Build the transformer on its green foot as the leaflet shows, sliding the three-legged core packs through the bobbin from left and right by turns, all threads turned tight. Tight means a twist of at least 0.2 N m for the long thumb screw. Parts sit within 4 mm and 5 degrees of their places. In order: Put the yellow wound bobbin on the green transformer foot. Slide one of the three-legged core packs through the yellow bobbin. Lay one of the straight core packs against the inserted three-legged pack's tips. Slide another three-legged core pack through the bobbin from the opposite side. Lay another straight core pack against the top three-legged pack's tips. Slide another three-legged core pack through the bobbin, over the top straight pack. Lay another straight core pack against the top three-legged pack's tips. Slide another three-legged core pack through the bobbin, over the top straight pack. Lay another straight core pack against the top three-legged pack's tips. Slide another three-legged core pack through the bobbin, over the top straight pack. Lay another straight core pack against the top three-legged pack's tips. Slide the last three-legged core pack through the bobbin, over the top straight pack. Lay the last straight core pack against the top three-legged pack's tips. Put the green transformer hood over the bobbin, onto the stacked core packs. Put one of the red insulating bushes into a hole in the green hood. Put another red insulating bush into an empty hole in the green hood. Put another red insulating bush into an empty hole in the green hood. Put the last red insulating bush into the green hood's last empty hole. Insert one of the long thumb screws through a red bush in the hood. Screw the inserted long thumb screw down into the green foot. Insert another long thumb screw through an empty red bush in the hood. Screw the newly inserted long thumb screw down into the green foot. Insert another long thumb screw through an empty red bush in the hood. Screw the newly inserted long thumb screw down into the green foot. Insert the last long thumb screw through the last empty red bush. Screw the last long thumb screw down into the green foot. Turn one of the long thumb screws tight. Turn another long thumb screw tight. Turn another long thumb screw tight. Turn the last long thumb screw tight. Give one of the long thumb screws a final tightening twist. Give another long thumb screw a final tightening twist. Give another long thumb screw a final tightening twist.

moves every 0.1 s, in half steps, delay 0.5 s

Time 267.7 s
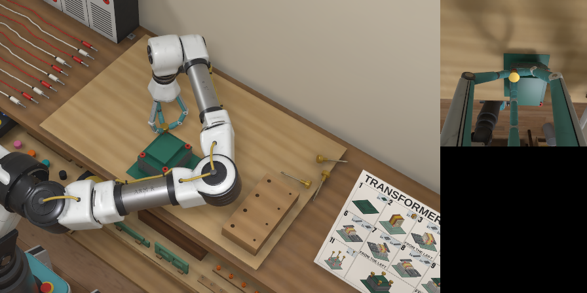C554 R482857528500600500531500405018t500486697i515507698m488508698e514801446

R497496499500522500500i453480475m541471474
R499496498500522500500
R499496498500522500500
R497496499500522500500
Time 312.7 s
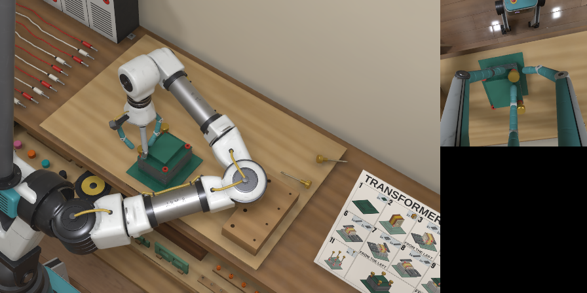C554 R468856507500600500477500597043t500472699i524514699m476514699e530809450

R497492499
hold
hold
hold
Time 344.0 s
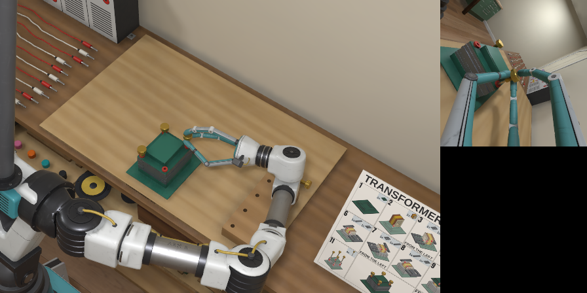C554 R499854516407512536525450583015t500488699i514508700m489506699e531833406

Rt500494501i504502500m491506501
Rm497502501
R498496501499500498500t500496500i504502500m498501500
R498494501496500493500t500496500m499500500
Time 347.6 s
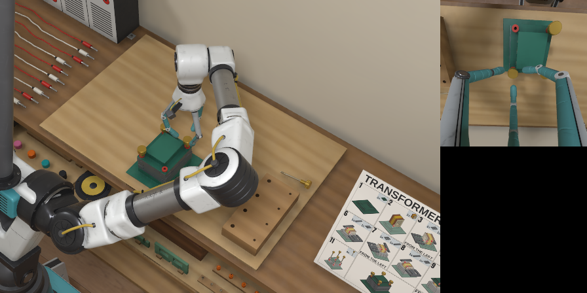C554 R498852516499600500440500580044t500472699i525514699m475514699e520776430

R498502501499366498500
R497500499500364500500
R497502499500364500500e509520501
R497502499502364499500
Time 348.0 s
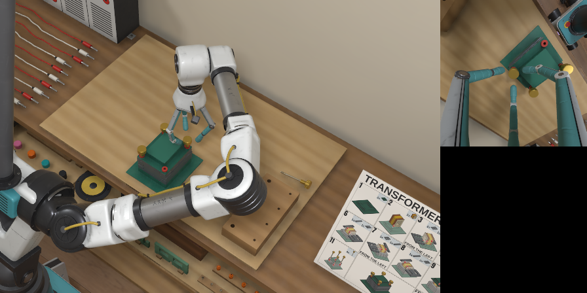C554 R498852516499600500401499513044t500472699i525514699m475514699e524783430

R496500499502366499500e504510499
R496502499500366500500
R497502499500366500500
R497502499500364500500
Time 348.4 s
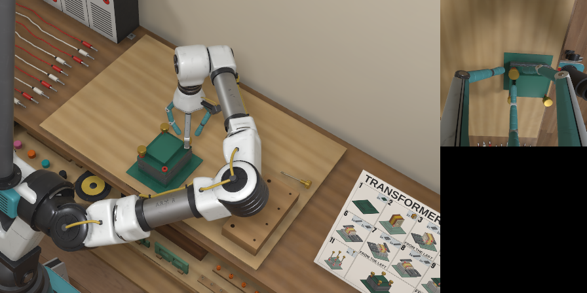C554 R499853516499600499423499437044t500472699i525514699m475514699e526787431

R497502499500364500500e511526501
R497502499500366500500
R496502501500366500500e507518502
R498502501500366500500
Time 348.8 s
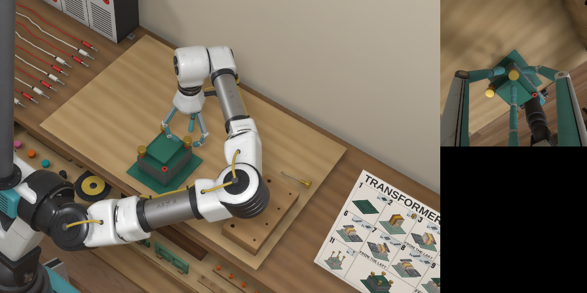C554 R498854516500600500492500400044t500472699i525514699m475514699e527789432

R498502501502364499500
R497502499500364500500e506522500
R497502497500366500500
R497500499500366500500
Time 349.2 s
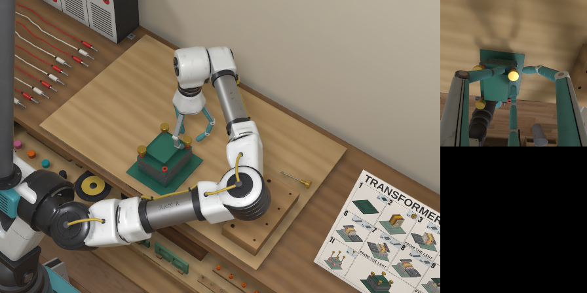C554 R499854516500600499567500426044t500472699i525514699m475514699e528793433

R496502499500376500500e506518498
R496500501500398500500
R496500499500428500500t500505500i496498500m504498500
Rt500510500i491495500m509495500
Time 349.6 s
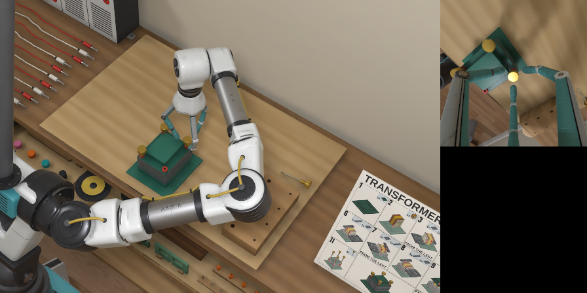C554 R499855516500600500600500497044t500472699i525514699m475514699e529796433

R497498499500484500500t500512500i490494500m510494500
Rt500502500i498499500m502499500
Rt500507498i492495497m509495497
R498498501t500513495i485491494m516491494
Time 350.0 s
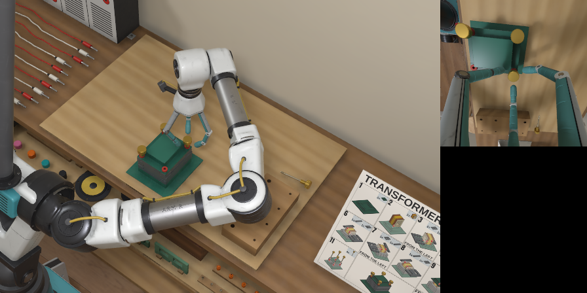C554 R498856516500600500582500558042t500473699i524514699m476513699e530798434

Rt500517494i479488492m521488492
hold
hold
hold
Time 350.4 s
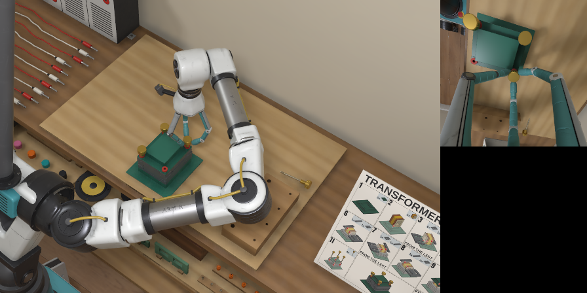C554 R498856516500600500577500563023t500482699i516509699m484509699e530799434

R497498499500548500500
R497498499500596500500e498490494
R497496499500630500500
R498496501499640498500
R498498501500642500500
R498498501500644500500e493484492
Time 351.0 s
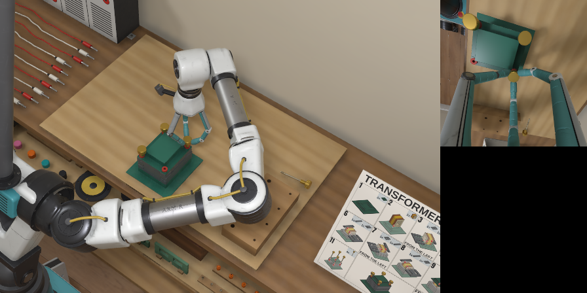C554 R499856516500600500581500558019t500484698i514507698m486508699e530799434

R498498501500644500500i480491493m518487492
R498496501499644498500
R498498501499642498500e495482491
R497498499500642500500
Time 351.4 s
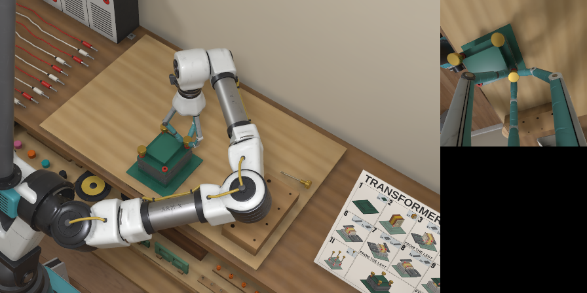C554 R499856516500600500598500482019t500484698i514507698m487508699e529796433

R497498499500644500500
R497498499500644500500e494484494
R497496499499644498500
R496496499499642498500
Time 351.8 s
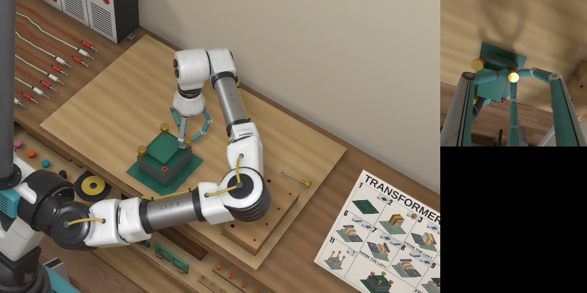C554 R499856516500600500551500414019t500484698i513508698m486508699e528793433

R496498501500642500500e492480494
R498498501500642500500
R497498499500644500500
R497498499500644500500e491480492
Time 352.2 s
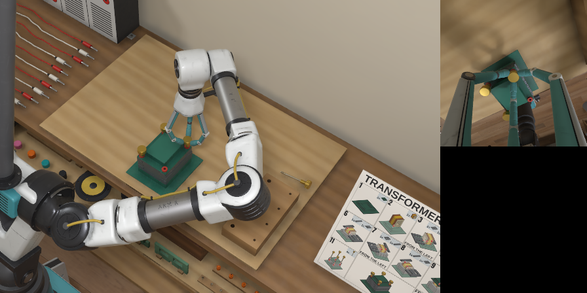C554 R499856516500600500468500405019t500484698i513508698m486508699e527789431

R497498499500644500500
R498496501499644498500
R498498501499642498500e497494499
R498498501500628500500t500511497i485492495m515490495
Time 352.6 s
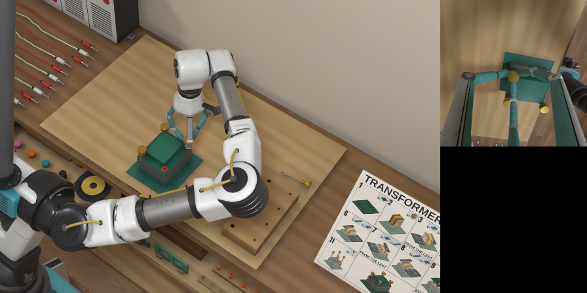C554 R499856516500600500408500462019t500484698i514508699m486508699e525785431

R497498499500548500500t500504499i495497498m505497498
R497496499500460500500t500499500i500501500m499500500
R498498501500392500500t500499500i501501500m499500500
R498498501500368500500t500498500m499501500
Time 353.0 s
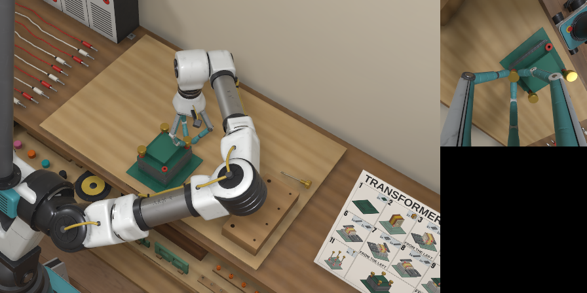C554 R499856516500600500411500545019t500484698i514508699m486508699e523782430

R496498499500360500500t500498500i502500500m498502500e512528504
R496498499500360500500t500495500i505502500m495503500
R497498499500358500500t500495500i506503500m495503500
R497498499500360500500t500496500i504502500e509524503
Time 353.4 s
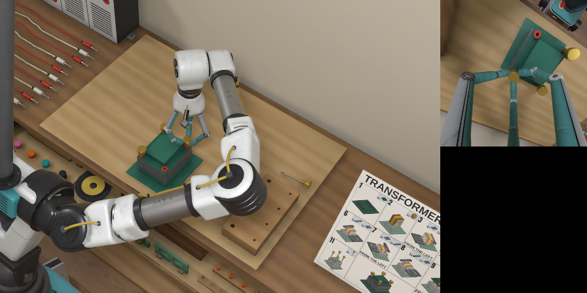C554 R499856516500600500410500544023t500483699i515510699m484508699e524784430

R497498499500360500500t500498500
R496496501502360499500t500498501
R496496501502358499500t500499501e507520502
R497498499500358500500
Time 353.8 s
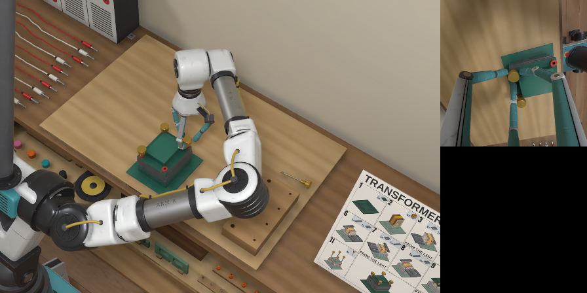C554 R499856516500600500407500463033t500478699i520512699m480511699e526788431

R497498499500360500500
R497498499500360500500e506518500
R497498499500360500500
R497496499500360500500
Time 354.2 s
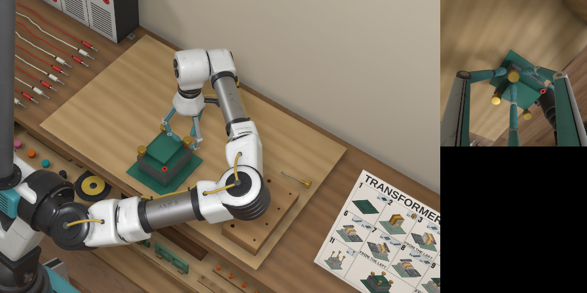C554 R499856516500600500466500406037t500475699i521513699m479512699e528792432

R496498499500360500500
R498498501500360500500e506520504
R498498501500358500500
R496496501500358500500
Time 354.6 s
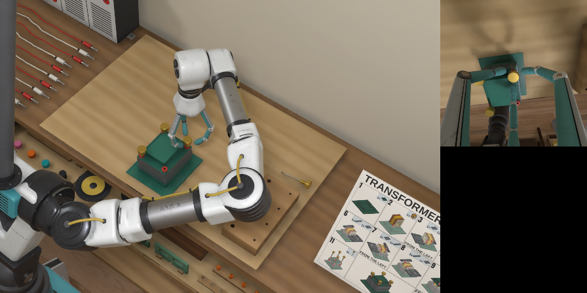C554 R499856516500600500547500412037t500475700i521513699m479512699e528794433

R496498499500360500500e506518498
R498498501500360500500t500503500i498499500m502499500
R497498499500360500500t500509500i493496500m507496500
R497496499500360500500t500502500i498499500m502499500e504516501
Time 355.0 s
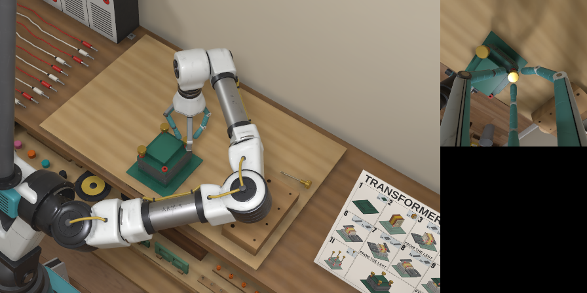C554 R499856516500600500597500477037t500475700i521513699m479512699e529797434

R497498499500360500500t500507498i491495498m509495498
R497498499500366500500t500504500i498498500m502499500
R496498499500406500500i497498501m503499501
R498498501500450500500t500502499i496497499m504499499
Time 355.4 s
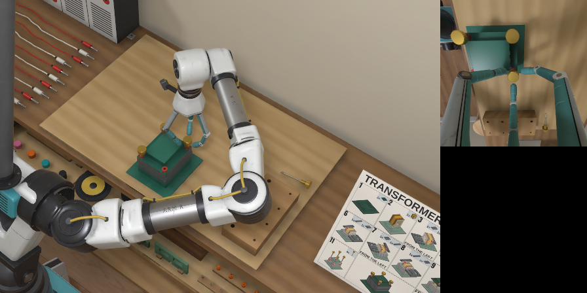C554 R499856516500600500582500557030t500479700i519511699m481511699e530800435

Rt500508496i488492495m513493495
Rt500514494i481488491m520489491
Rt500514495i481488492m519490492
R496496499500508500500m518491493
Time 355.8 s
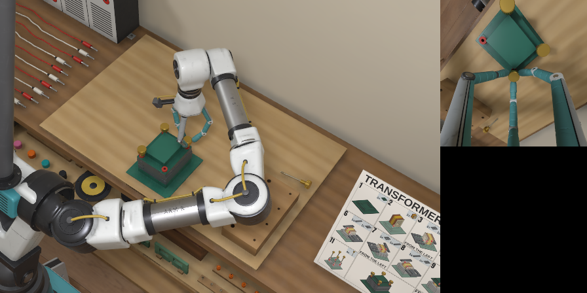C554 R499856516500600500519500598023t500483700i516510700m485509699e531803435

R496496499500550500500e499494496
R497496499500598500500
R497496499500632500500e496482489
R496496499500646500500
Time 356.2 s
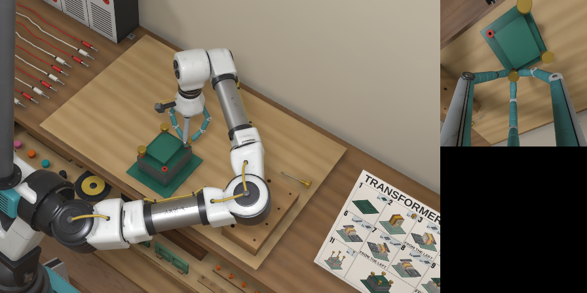C554 R499856516500600500512500599019t500484698i514509699m486507698e531803435

R496496499500648500500
R496496501499650498500
R496496501500650500500e496484495
R496496501500650500500
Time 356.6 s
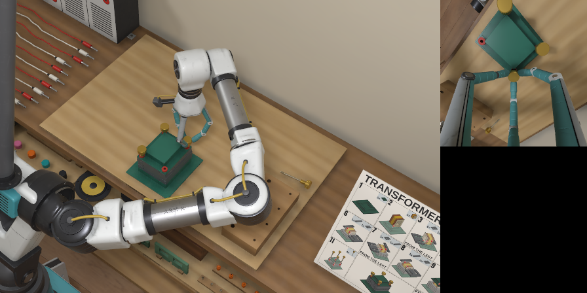C554 R499856516500600500555500584019t500484698i514508699m487508698e530802435

R498496501500650500500
R498496501500650500500e497486491
R498496501499650498500
R498496501499650498500
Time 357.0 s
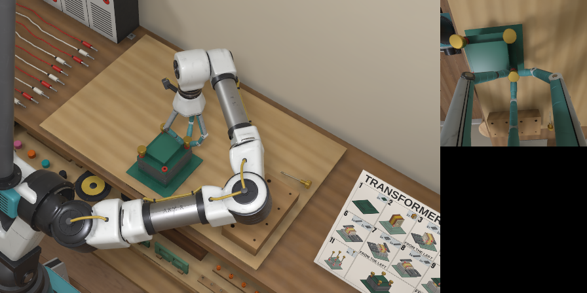C554 R499856516500600500600500510019t500484698i514508699m487508698e530799434

R498496501499650498500e495482491
R498496501500650500500
R498496501502650499500
R498496501500650500500e495484491
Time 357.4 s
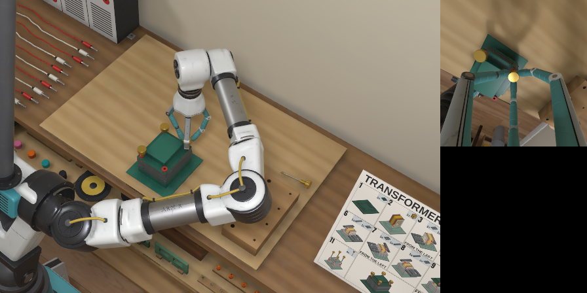C554 R498856516500600500570500428019t500484698i514508699m487508698e529796433

R498496501499650498500
R497496499499650498500
R497496499499650498500e493480492
R499496498500650500500
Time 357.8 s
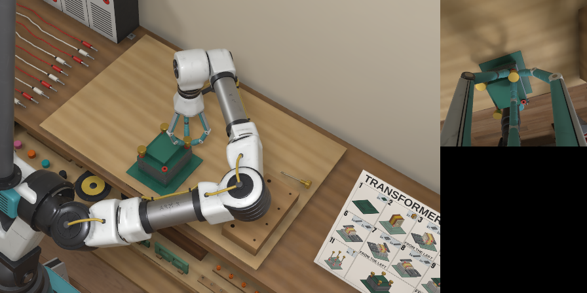C554 R498856516500600500488500401019t500484698i514509699m487508698e528793432

R499496498500650500500e492480490
R497496499500648500500
R497496499500648500500e489476493
R497496499500634500500t500509497i485491494m514492495
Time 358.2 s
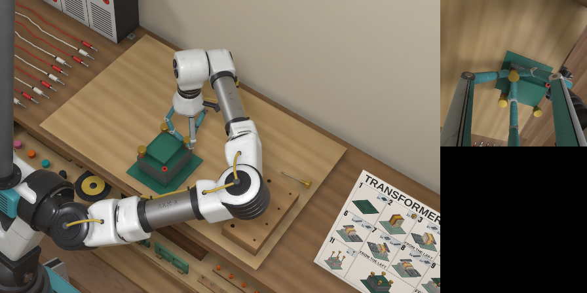C554 R498856516500600500415500448019t500484698i514509699m487508698e527789432

R497496499500552500500t500503499i495497498m505497498
R497496499500456500500t500499500i500501500m499500500
R497496499500384500500t500499500i501501500m499501500e511522501
R497496499500358500500t500498500i502500500m499502500
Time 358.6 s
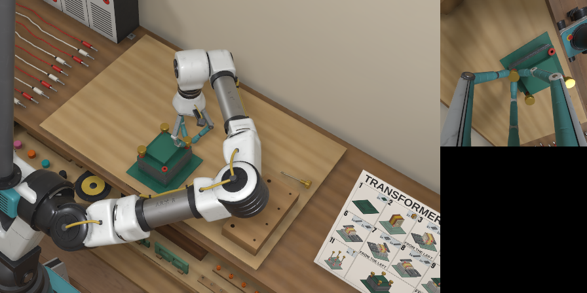C554 R499856516500600500406500533019t500484698i514509699m487508698e525785431

R497498499499352498500t500498500i502500500m499502500
R497498499499350498500t500495500i505502500m495503500e512528504
R496498501500350500500t500495501m495503500
R496498499500350500500t500496501i504502500e509522501
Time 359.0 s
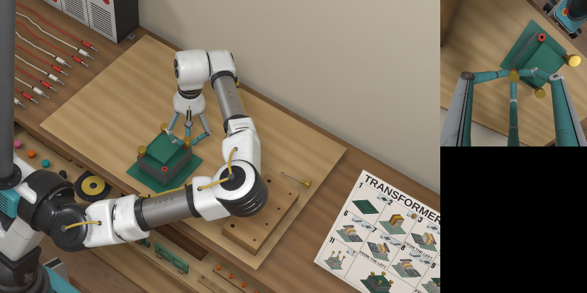C554 R499856516500600500405500532023t500482698i515511699m484508699e525785431

R496498501500350500500t500498501
R497498499500350500500
R497496499500350500500t500499500e507520502
R497498499500350500500m499500500
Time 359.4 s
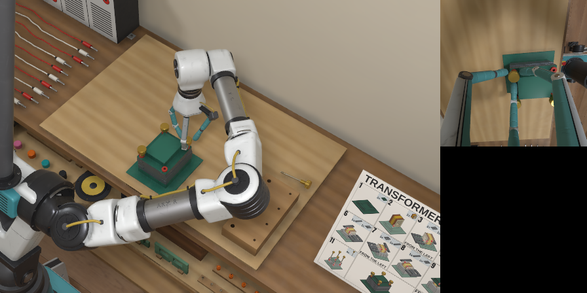C554 R499856516500600499416500446033t500477698i520512699m480512699e527789432

R497496499500350500500
R496498499500350500500e509522501
R496498501500352500500
R496498499500352500500
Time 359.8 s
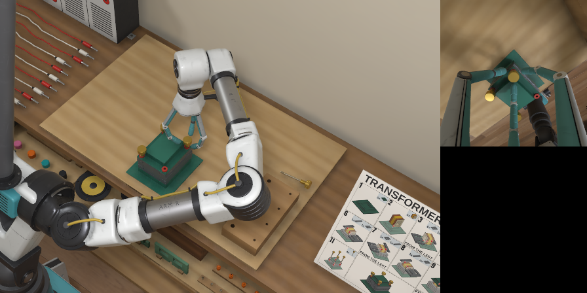C554 R499856516500600499489499401037t500475699i522513699m479513699e528793433

R497496499500350500500e507524502
R498498501500350500500
R498496501500350500500e504516501
R496498499500350500500t500502500i498499500m501499500
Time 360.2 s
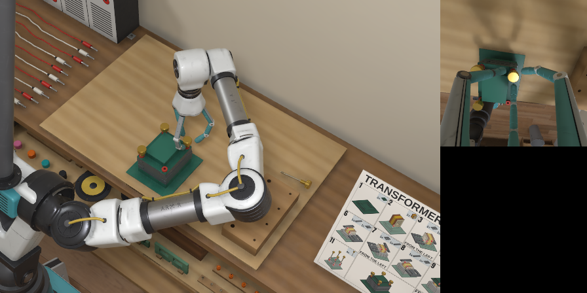C554 R499856516500600500571500429038t500475699i522513699m478513699e529796433

R497498499500350500500t500508500i494496500m506496500
R497498499500350500500t500506500i495497500m505497500e504518501
R498498501500350500500t500504499i494496499m506497499
R496496499500358500500t500501500i499499500m500500501
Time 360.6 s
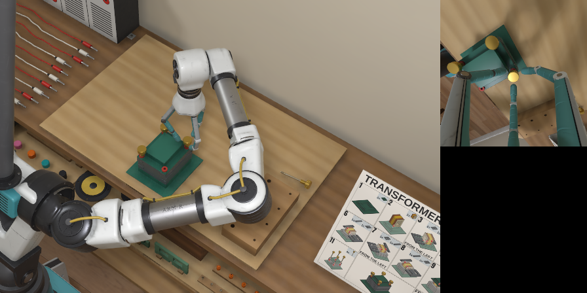C554 R499856516500600500599500511038t500475699i522513699m478513699e530799434

R496498499500400500500t500499501i497498501m503499501
R498498501t500498501i501501501m503498501
Rt500501499i498499499m502499499
Rt500509497i491494496m509495496
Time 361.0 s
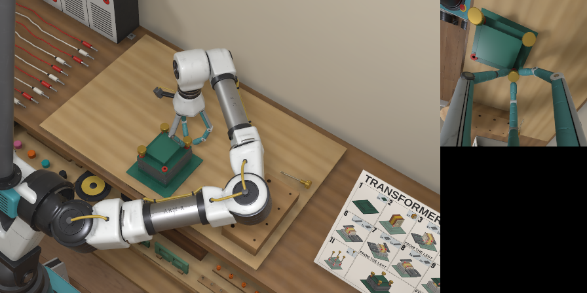C554 R499856516500600500553500585025t500481699i516509699m483509699e530802435

Rt500515495i483490493m516491493
Rt500511497i486492495m513493495
R497496499500508500500i486492495m513493495
R497496499500548500500i486491495e499494496
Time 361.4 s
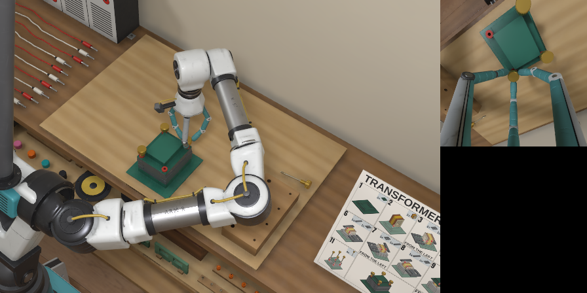C554 R499856516500600500512500599024t500481699i516509700m485508700e531804435

R497496499500596500500t500510497m514492495
R496496499500632500500t500511497i485491494e497484491
R496496499500646500500i483491494m513491495
R496496499500648500500
R496498501500650500500t500512496i483491493m514490494e497488497
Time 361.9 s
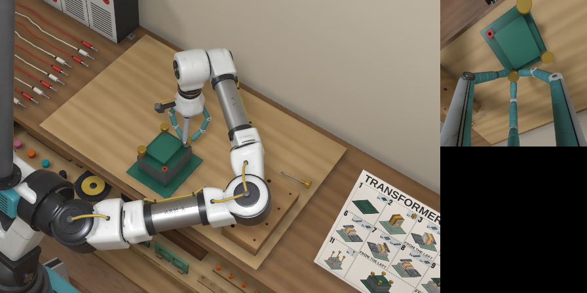C554 R499856516500600500515500599020t500484698i514509699m486508699e531803435

R496496501500650500500t500513496i482490493m516489494
R496496501500650500500t500514495i481489492m517489493e496482493
R498496501500650500500i480489492m518489492
R498496501500650500500
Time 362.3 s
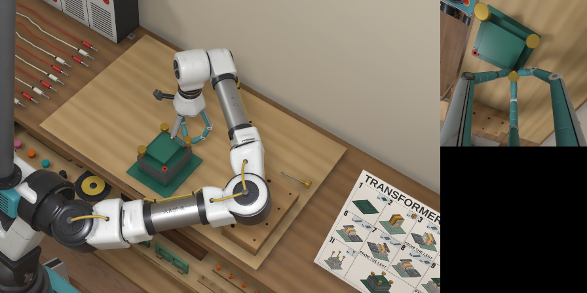C554 R499856516500600500579500562020t500484699i514508699m487508699e530800434

R498498501500650500500
R498496501500650500500
R498496501499650498500e494478489
R497496499499650498500
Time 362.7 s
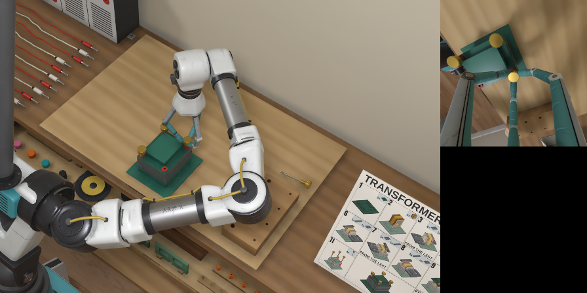C554 R499856516500600500597500477019t500484698i514509699m486508699e529797434

R497496499499650498500e490472491
R497496499500650500500
R498496501500650500500
R498496501500648500500e493480492
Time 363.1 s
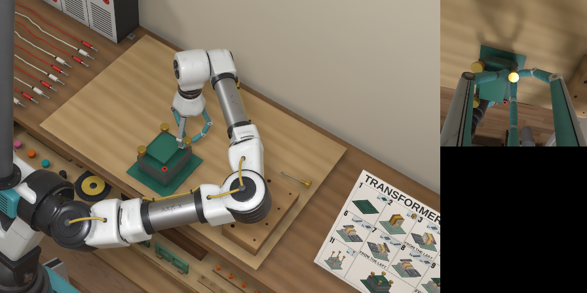C554 R498856516499600500543500410019t500484698i513509699m486508699e529795433

R497496499500648500500
R497496499500650500500
R497496499500650500500
R497496499500650500500e491480497
